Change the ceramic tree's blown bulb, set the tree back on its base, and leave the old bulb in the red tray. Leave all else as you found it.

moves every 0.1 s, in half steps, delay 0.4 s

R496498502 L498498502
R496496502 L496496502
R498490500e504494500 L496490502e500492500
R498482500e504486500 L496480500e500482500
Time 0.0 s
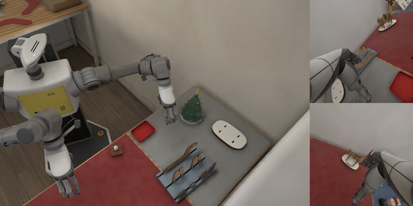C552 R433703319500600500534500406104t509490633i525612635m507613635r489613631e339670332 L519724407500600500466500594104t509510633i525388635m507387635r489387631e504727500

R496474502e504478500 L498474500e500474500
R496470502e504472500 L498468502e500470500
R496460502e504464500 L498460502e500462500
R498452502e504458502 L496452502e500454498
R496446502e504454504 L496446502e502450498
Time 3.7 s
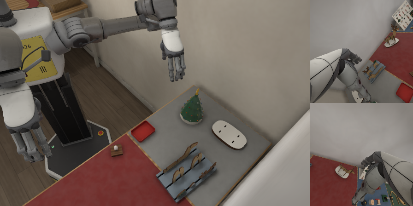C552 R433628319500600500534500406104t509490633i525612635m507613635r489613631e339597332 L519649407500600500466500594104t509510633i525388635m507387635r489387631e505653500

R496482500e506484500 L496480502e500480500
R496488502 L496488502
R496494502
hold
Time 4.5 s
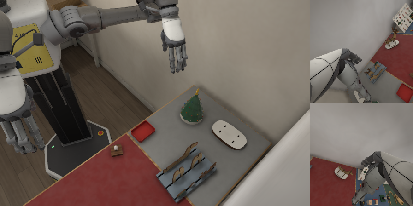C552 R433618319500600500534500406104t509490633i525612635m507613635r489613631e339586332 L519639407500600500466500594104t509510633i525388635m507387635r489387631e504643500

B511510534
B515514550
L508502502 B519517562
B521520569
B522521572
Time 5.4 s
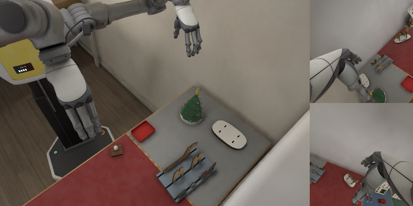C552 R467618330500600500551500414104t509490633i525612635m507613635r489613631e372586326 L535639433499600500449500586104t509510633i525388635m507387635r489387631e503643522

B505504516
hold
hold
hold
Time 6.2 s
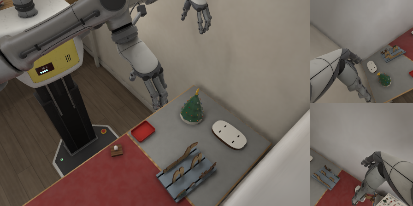C552 R500618350500600500567500426104t509490633i525612635m507613635r489613631e408585326 L545639464500600500433500574104t509510633i525388635m507387635r489387631e498642545

hold
E499501
L496498500 E484508
E455522
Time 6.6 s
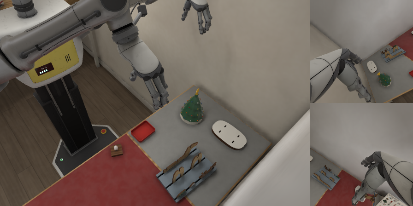C552 R501618351500600500567500426104t509490633i525612635m507613635r489613631e409586327 L546639465500600500433500574104t509510633i525388635m507387635r489387631e498642545

E421539
E393552
R496498501 E382558
E389554
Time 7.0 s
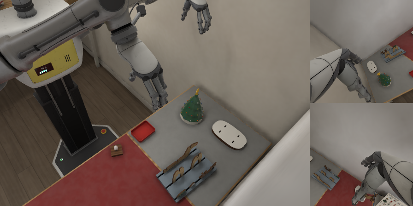C552 R500618350500600500567500426104t509490633i525612635m507613635r489613631e408586327 L546639464500600500433500574104t509510633i525388635m507387635r489387631e498642545

E416541
hold
hold
hold
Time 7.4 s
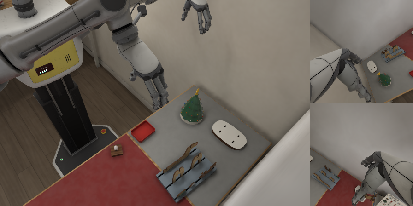C552 R501618351500600500567500426104t509490633i525612635m507613635r489613631e408586327 L546639465500600500433500574104t509510633i525388635m507387635r489387631e498643545

hold
hold
hold
hold
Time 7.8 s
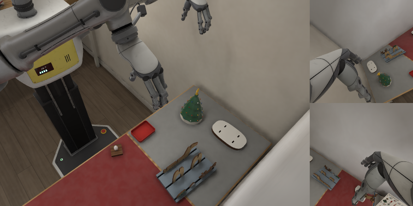C552 R500618350500600500567500426104t509490633i525612635m507613635r489613631e408586327 L546639465500600500433500574104t509510633i525388635m507387635r489387631e498643545

L500516494500498500500t500499500i500501500r500502500
L507538487500496500500t500493502i500504501m500502500r500505500
L511556482500494500500t500498500i500501500m500501500r500501500
L513562481499492498500t501497500i500503500m500504500r500503500
L512566479499492498500t500497499i500505500m500505500r500504500
L512568479500492500500t501496500i500505500m500505500r500505500
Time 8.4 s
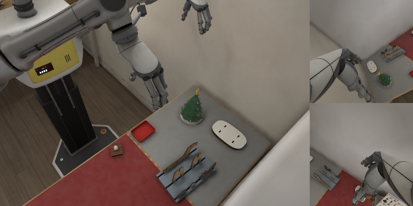C552 R500618351500600500567500426104t509490633i525612635m507613635r489613631e408586327 L546640464500600500432500574104t509510633i525388635m507387635r489387631e497643545

L512568479500492500500t501496500i500504500m500505500r500505500
L512568479499492498500t500495501m500502500r500505500
L512568479499492498500t501483501i500509501m500505500r500505500
L514568479499492498500t500498500i500502500m500503500r500502500
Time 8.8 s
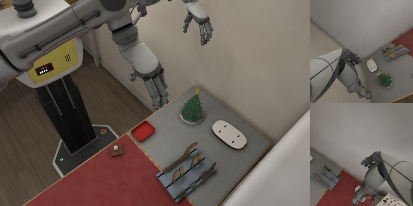C552 R501618351500600500567500426104t509490633i525612635m507613635r489613631e408586327 L550653460499600500429500570096t510504634i525393635m506392635r489392631e496647546

L514568479499492498500t500500499i500503500m500505500r500504500
L514568479499492498500t500502499i500502499m500505500r500505500
L512568479499492498500t500498500m500505500r500505500
L515568481499492498500t501496500i500504500m500505500r500505500
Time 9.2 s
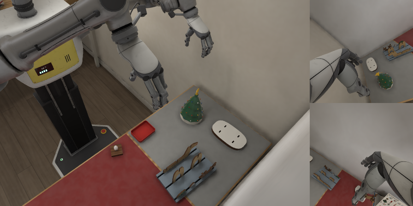C552 R500618351500600500567500426104t509490633i525612635m507613635r489613631e408586327 L553667456499600500425499566082t511496635i525399636m506396635r489399631e496649546

L515568481497492499500t501496500i500505500m500505500r500504500
L514566479497492499500t501496500i500506500m500505500r500505500
L512562479499492498500t501496500i500505500m500505500r500504500
L511558482499492498500t500496500m500501500r500505500
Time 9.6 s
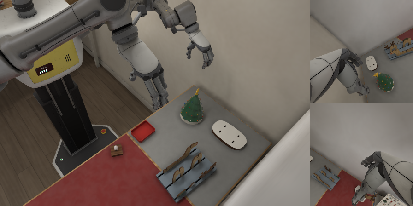C552 R501618351500600500567500426104t509490633i525612635m507613635r489613631e408586327 L556682451499600501421499562075t511494634i525404635m506403635r489404631e497652544

L511558482499492498500t501484499i500508500m500504500r500504500
L511558482499494498500t500499500i500503500m500503500r500502500
L510552484499494498500t500499500i500503500m500505500r500503500
L507540487t500501500i500501500m500501500
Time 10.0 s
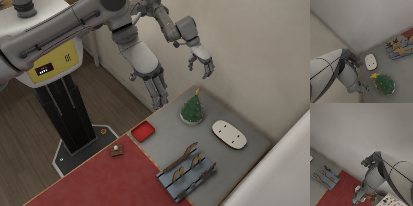C552 R501618351500600500567500426104t509490633i525612635m507613635r489613631e408585327 L560696447499600500418499557063t512489634i525410635m506409635r489410631e499658540

L502522493t501492500i500504500m500501500
Lt500499500i500501500m500502500
hold
Lm500502500
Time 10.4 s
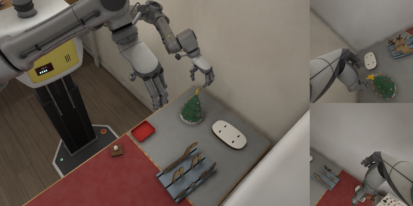C552 R501618350500600500567500426104t509490633i525612635m507613635r489613631e408585327 L563708443500600500415500553053t513483634i525415635m506413635r489414631e500667536

Li500499500
Lt500501500
hold
L496496501500498500500
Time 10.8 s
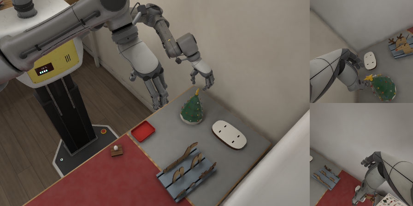C552 R500618351500600500567500426104t509490633i525612635m507613635r489613631e408585327 L564711442500600500415500553048t514480634i525417635m506415635r489415631e500669535

hold
L496496501500500500500
hold
hold
L496512499t500499500r500503500
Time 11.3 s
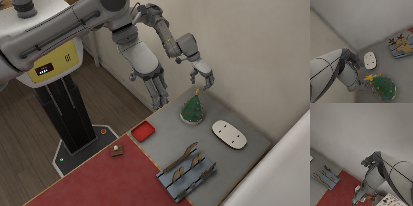C552 R501618350500600500567500426104t509490633i525612635m507613635r489613631e408585327 L564711442500600500415500552050t513482634i525416635m506416635r489415631e500669535

L496526499t500495500i500503500m500502500r500505500
L496534501t500499500i500501500m500501500r500501500
L496534501t501497500i500504500m500504500r500502500
L496540499t501496500i500505500m500505500r500505500
L496544499i500505500m500505500r500505500
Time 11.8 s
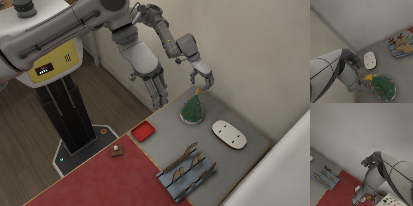C552 R500618351500600500567500426104t509490633i525612635m507613635r489613631e408585327 L563713442500600500415500552049t513482634i525416635m506416635r489417631e500670534

L498542501t501496500i500505500m500505500r500505500
L498538501t501497500i500505500m500505500r500505500
L496532501t501497500i500505500m500505500r500505500
L496526499t501497500i500504500m500504500
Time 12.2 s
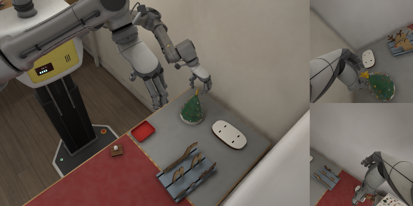C552 R500618351500600500567500426104t509490633i525612635m507613635r489613631e408585327 L563721442500600500415500552039t514477634i525422635m506421635r489422631e498674534

L496512499t501497500
Lt500499500
L496498501t500493499i500504499m500502499
Lt500498500i500502500m500502500r500502500
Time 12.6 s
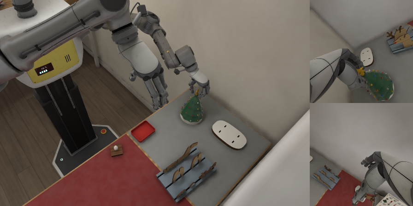C552 R501618351500600500567500426104t509490633i525612635m507613635r489613631e408585327 L563729442500600500415500552029t515473634i525428635m506428635r489428631e496679532

Lt500497500i500504500m500504500r500505500
Lt500498501i500503501m500504501
Lt500497500i500504500m500505500r500505500
Lt501496500i500505500m500505500r500505500
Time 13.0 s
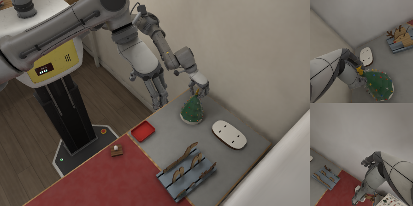C552 R500618351500600500567500426104t509490633i525612635m507613635r489613631e408585327 L563730442500600500415500552021t516468634i525432635m506430635r489429631e495681532

Lt501496500i500501499m500500499r500505500
Lt500497499i500502499m500501499r500505500
Lt501491497i499505498m500503498
Lt501486495i499509497m500506498
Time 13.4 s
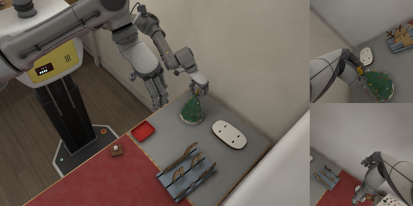C552 R501618350500600500567500426104t509490633i525612635m507613635r489613631e408585327 L563730442500600500415500552015t516466634i525435636m506434636r489435631e495681532

Lt501490497i499507498m500505498
Lt500491497
Lt500491497
Lt500490497
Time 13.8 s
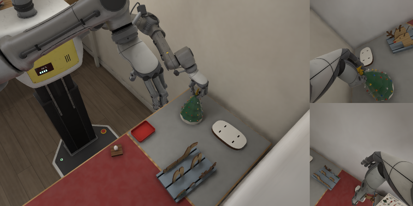C552 R500618351500600500567500426104t509490633i525612635m507613635r489613631e408585327 L563730442500600500415500552012t516464634i525436635m506435635r489441631e495681532

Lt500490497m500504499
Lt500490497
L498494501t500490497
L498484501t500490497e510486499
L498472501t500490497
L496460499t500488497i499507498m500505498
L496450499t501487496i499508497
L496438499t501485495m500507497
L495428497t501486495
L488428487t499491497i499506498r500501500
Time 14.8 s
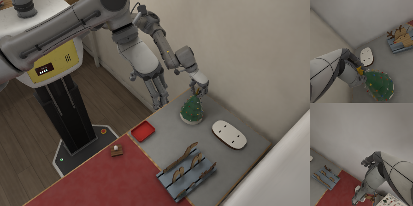C552 R501618351500600500567500426104t509490633i525612635m507613635r489613631e408585327 L563728442500600500415500552012t516464634i525437635m506435636r489441631e496679533

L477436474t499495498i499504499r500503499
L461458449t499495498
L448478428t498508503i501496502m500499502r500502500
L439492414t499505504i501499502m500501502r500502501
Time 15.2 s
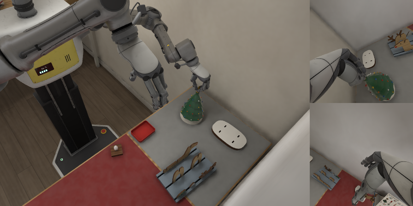C552 R500618351500600500567500426104t509490633i525612635m507613635r489613631e408585327 L563717442500600500415500552000t518454631i524443633m506439634r489440632e499672534

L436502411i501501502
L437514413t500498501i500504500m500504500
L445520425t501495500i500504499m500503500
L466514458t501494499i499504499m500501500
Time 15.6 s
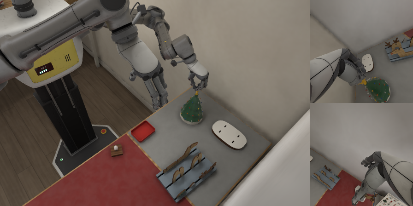C552 R500618351500600500567500426104t509490633i525612635m507613635r489613631e408585327 L556708433500600500415500552000t518455631i524442634m506441634r489443631e504671529

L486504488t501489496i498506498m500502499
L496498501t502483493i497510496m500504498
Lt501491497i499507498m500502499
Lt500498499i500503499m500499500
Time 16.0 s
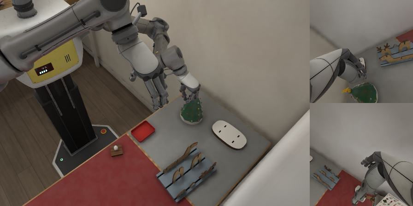C552 R501618350500600500567500426104t509490633i525612635m507613635r489613631e408585327 L545711415500600500415500552000t517457634i525444635m506444635r489445632e508680515

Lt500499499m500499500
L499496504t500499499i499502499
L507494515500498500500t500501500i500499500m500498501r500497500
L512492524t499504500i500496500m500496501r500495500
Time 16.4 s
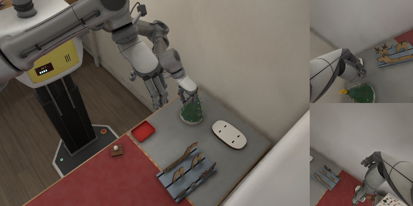C552 R500618351500600500567500426104t509490633i525612635m507613635r489613631e409585327 L543711414500600500415500552000t518453633i524444635m506445634r489445632e509682513

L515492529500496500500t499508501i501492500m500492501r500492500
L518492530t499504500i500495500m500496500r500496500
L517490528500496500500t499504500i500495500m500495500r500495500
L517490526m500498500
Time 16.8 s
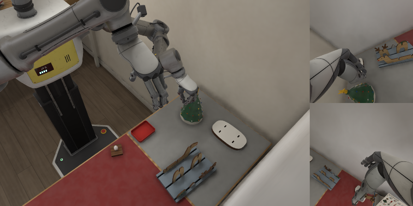C552 R500618350500600500567500426104t509490633i525612635m507613635r489613631e408585327 L544711415500600500414500552000t518456634i525444636m506444635r489444632e508681514

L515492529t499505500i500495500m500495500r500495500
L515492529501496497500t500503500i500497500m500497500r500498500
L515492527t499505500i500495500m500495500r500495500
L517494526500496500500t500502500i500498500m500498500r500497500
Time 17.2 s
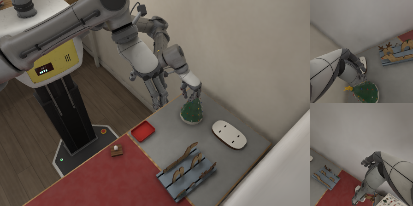C552 R500618351500600500567500426104t509490633i525612635m507613635r489613631e408585327 L547710420500600500414500550008t517461634i525438635m506438635r489438632e507678519

L517494526500496500500t499505500i500495500m500495500r500495500
L514496525t500502500i500498500m500497500r500498500
L512496524500498500500t499505500i500495500m500495500r500495500
L514498523500496500500t500502500i500498500m500498500r500498500
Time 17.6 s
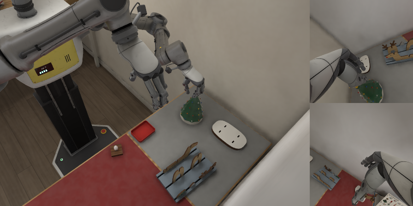C552 R500618351500600500567500426104t509490633i525612635m507613635r489613631e408585327 L552709426500600500412500548018t516466634i525432635m506432635r489432632e506675523

L514500525t499505500i500495500m500495500r500495500
L518502530t500502500i500498500m500498500r500498500
L522506537500496500500t499505500i500495500m500495500r500495500
L522508537t500503500i500498500m500498500r500498500
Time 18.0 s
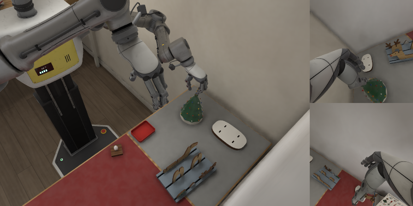C552 R501618351500600500567500426104t509490633i525612635m507613635r489613631e408585327 L556708431500600500411500546027t515470634i525428635m506428635r489427632e504673527

L519512534499496498500t499505500i500495500m500495500r500495500
L514510523501498497500t499506500i500494500m500495500r500494500
hold
hold
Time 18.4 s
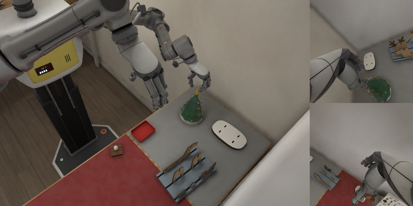C552 R500618350500600500567500426104t509490633i525612635m507613635r489613631e408585327 L559709436500600500411500545034t515474634i525424635m507424635r489423632e502672530

L496498499m500499500
hold
hold
L496510501t500498500i500501500m500502500r500502500
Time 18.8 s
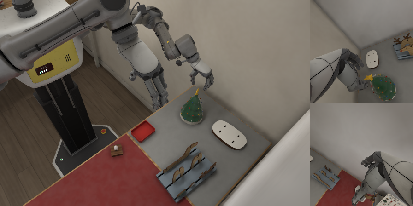C552 R500618351500600500567500426104t509490633i525612635m507613635r489613631e408585327 L564712442500600500410500543048t513481634i525417635m507417635r489416632e500672533

L496526501t500497500m500501500r500504500
L494534502t501488498i499506499m500503499r500505500
L496534501t500498500i500503500m500503500r500502500
L496538501t500498500i500504500m500505500r500504500
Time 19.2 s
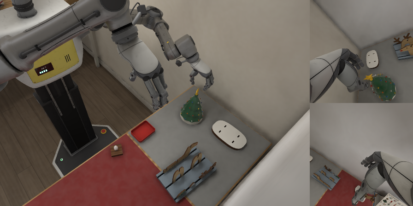C552 R500618350500600500567500426104t509490633i525612635m507613635r489613631e408585327 L564712442500600500410500543050t513482634i525416635m507416635r489416632e500672533

L496542499t500500501i500504500r500505500
L496540499i500504500m500505500r500506500e492520494
L496538501t500497500i500504500m500505500r500505500
L496530501t501496500i500504500m500505500r500504500
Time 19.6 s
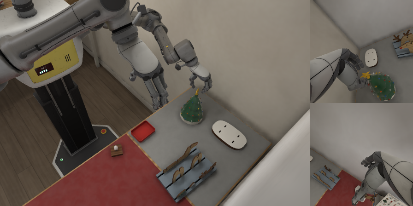C552 R501618351500600500567500426104t509490633i525612635m507613635r489613631e408585327 L563719442500600500410500543039t514476633i525420635m507420635r489420632e499675532

L496526501i500504500m500504500
L496514499t501497500i500503500
Lt500495499i500502500
Lt501487497i499506499m500504499
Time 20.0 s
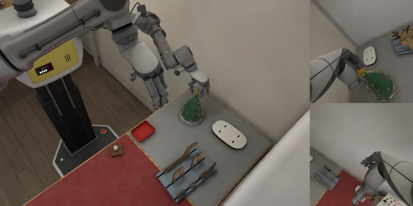C552 R500618351500600500567500426104t509490633i525612635m507613635r489613631e408585327 L563728442500600500410500543032t515474634i525425635m507426635r489427632e497680531

L498496501t500500501i500502500m500502500r500502500
Lt500500501i500503500m500504500r500505500
Lt499506502i500502501m500504501r500506500
Lt499503500i500503500m500504500r500506500
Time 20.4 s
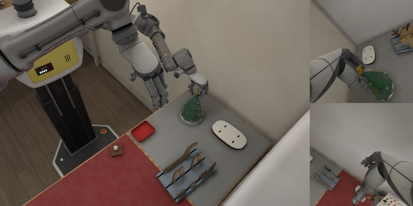C552 R500618351500600500567500426104t509490633i525612635m507613635r489613631e408585327 L563731442500600500410500543023t516468633i525429635m506430635r489429632e495682531

Li500504500m500499500r500506500
Lt500498500i500501500m500501500
Lt501487497i499505498m500504498
Lt502478493i499510496m500507497
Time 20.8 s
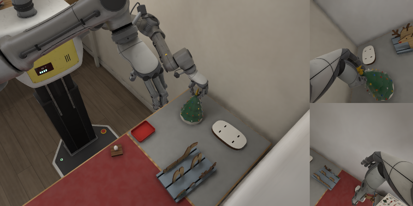C552 R501618351500600500567500426104t509490633i525612635m507613635r489613631e408585327 L563730442500600500410500543019t515468634i525433635m507434636r489434632e495682531

Lt502475491i498514495m500508497
Lt501481493i499511496m500507497
Lt501480493i498512496r500501500
Lt501480493
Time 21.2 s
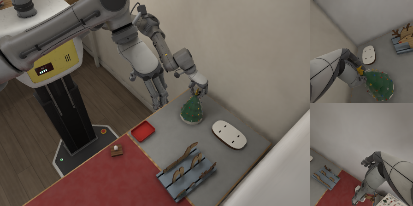C552 R501618351500600500567500426104t509490633i525612635m507613635r489613631e408585327 L563731442500600500410500543013t516465634i524436635m507435635r489439632e495682531

Lt501480492m499508497
Lt502479492
Lt502478492i498513495
Lt502478492
L498488501t502478492
L498478501t502478492
L496468499t501478492
L496466499t501478491
L496466499t501478491
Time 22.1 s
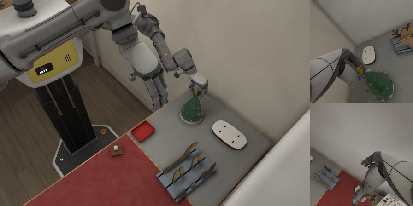C552 R500618351500600500567500426104t509490633i525612635m507613635r489613631e408585327 L563731442500600500410500543011t516463633i524436635m506436635r489440632e495682531

L496472501t501478491
L496480501t501478491
Lt501479492
Lt501479492m500509496
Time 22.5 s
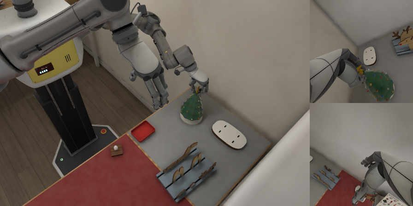C552 R501618351500600500567500426104t509490633i525612635m507613635r489613631e408585327 L563726442500600500410500543011t516463633i525436635m506436635r489440632e496680532

L497496499t501479492
L497494499t501478491
L496480499t501478491
L496462499t501479492
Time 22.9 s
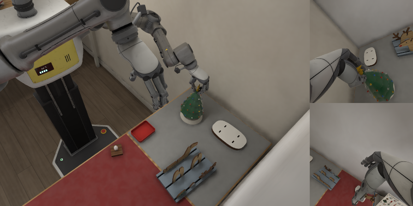C552 R501618351500600500567500426104t509490633i525612635m507613635r489613631e408585327 L563723443500600500410500543011t516463633i525436635m506436635r489440632e497678532

L492442496t500479492
L488432489t500479492
L473436467t500479492
L457452442t500479492
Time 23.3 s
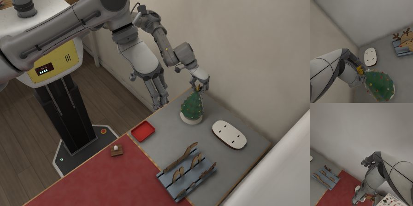C552 R501618350500600500567500426104t509490633i525612635m507613635r489613631e408585327 L563721442500600500410500543011t516463633i525436635m506436635r489440632e498677532

L444474421t500479492
L436492411t500479492
L432508406t500479492
L435516409t500479492i498514495
